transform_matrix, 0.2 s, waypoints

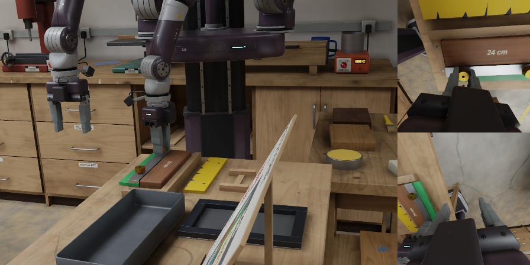R 427 -385 150, -1 0 -100, -27 -96 0, 70. L 350 -165 59, 0 0 -100, 87 -49 0, 24. Base. Camera 1640 -26 478, -96 -3 -28, -1 100 -5
right matrix: 0.964 -0.267 -0.008 0.427 -0.267 -0.964 0.002 -0.385 -0.008 0.000 -1.000 0.150; gripper: 0.070
left matrix: 0.494 0.869 -0.002 0.350 0.869 -0.494 0.004 -0.165 0.003 -0.004 -1.000 0.059; gripper: 0.024
base: 0.000 0.000 0.000

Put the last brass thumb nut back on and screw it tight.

right matrix: 0.962 -0.271 -0.008 0.428 -0.271 -0.963 -0.001 -0.385 -0.008 0.003 -1.000 0.149
left matrix: 0.987 0.163 -0.007 0.349 0.163 -0.987 0.002 -0.165 -0.007 -0.003 -1.000 0.059; gripper: 0.016
base: 0.000 -0.001 0.001
